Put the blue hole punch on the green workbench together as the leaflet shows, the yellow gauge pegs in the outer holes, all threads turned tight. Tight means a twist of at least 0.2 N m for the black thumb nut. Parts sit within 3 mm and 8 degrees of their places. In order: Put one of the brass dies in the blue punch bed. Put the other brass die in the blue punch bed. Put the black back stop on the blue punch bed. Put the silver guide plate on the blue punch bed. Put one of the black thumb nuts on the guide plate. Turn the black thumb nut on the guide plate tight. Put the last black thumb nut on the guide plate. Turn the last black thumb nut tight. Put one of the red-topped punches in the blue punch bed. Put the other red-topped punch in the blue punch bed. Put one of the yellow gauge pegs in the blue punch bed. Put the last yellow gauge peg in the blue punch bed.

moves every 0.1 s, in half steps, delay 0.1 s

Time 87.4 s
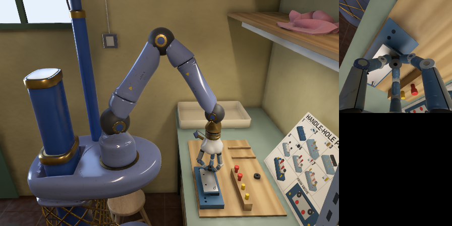C527 R538665456500600500600500505021t500482646i516509646m484511646e490539472

R499502498500616500500e502514541
R498502496500616500500m513489493
R496502497501616502500t500509496i485495493m512490493
R496502497501618502500i486495493m511490494e501522544
R497502499500618500500t500508496m510491494
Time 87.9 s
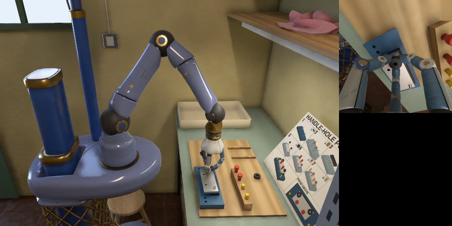C527 R539665456500600500558500419021t500482646i516509646m484511645e490543483

R496502500498616501500
R496502500499616503500i486496493
R496502500501618502500t500510496i484495493m511490494e503532547
R496502500500618500500t500511496i483495492m513490493
R496502500498616501500t500511495m514490492
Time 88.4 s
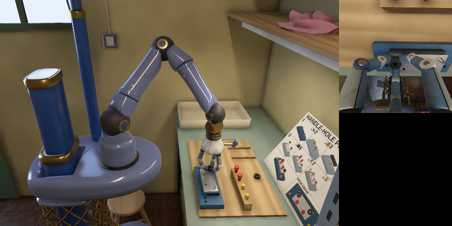C527 R539665455500600500442500418021t500481646i516508646m484510645e490550495

R496502500499616503500t500510496i485495493m512491493
R496504502501618502500t500505498i493498497m506496497
R496504502500616500500t500500499i501500500m500501500e503540539
R498502501498582501500t500499500i501501500m499500500
R498502501499534503500t500498500i501501500m498500500
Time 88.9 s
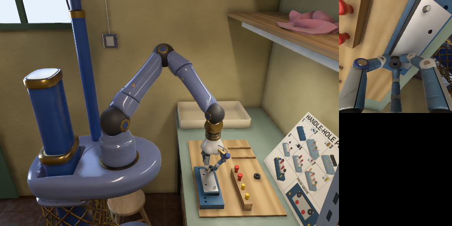C527 R539665455501600500400501504023t500480646i517508646m483511646e491559505

Rt500498500i501502500m498500500
Rt500497500i502503500m497501500
hold
R500500500500476500500t500498500
R500500500502430499500i502501500m499501500
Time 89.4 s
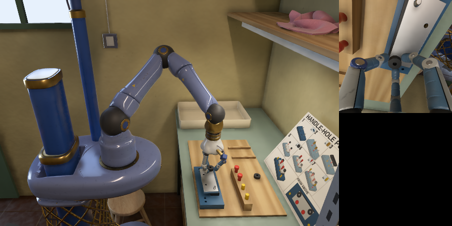C527 R538665455500600499401500517030t500476646i520511646m480512646e491561507

R499500498502396499500t500499500m499501500
R499498498500384500500t500499500i501501500e498468468
R500498500499384498500i501501501m499500501
R500500500499384498500m499500501
R500500500500382500500
